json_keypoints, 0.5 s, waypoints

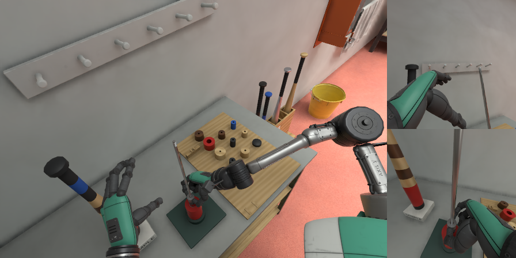R 539 65 167, -2 55 -83, 100 1 -2, 9, tips 18 30 107, 19 62 109, 7 45 63, -10 43 56, -22 41 51. L 541 162 412, 55 -71 -44, -66 -5 -75, 96, tips 15 12 123, 21 -106 124, 4 -106 125, -13 -107 122, -28 -104 102. Base. Camera 265 175 839, 57 -35 -75, -63 -77 -11
{"right": {"points": [541.5, -0.7, 267.2, 524.9, 65.2, 167.3, 553.7, 65.6, 166.8], "thumb": [17.7, 29.5, 107.1], "index": [19.2, 61.9, 108.8], "middle": [6.7, 44.8, 63.1], "ring": [-10.3, 42.9, 55.7], "little": [-21.9, 41.4, 50.8]}, "left": {"points": [475.9, 247.3, 464.2, 503.0, 158.9, 368.3, 579.9, 164.5, 455.0], "thumb": [15.0, 12.0, 123.1], "index": [21.1, -105.7, 124.2], "middle": [4.0, -106.2, 125.3], "ring": [-12.6, -106.9, 121.5], "little": [-28.2, -104.4, 102.2]}, "base": [0.0, 0.0, 0.000]}

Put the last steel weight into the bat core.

{"right": {"points": [540.7, 0.3, 247.3, 529.4, 65.7, 146.7, 549.4, 65.8, 146.6], "thumb": [17.8, 36.6, 103.8], "index": [19.7, 50.8, 102.9], "ring": [-10.6, 42.4, 56.2], "little": [-20.9, 40.0, 52.0]}, "left": {"points": [475.7, 247.1, 464.8, 502.9, 158.6, 368.9, 579.7, 164.2, 455.7], "index": [21.1, -105.6, 124.2]}, "base": [0.1, 0.5, 0.000]}
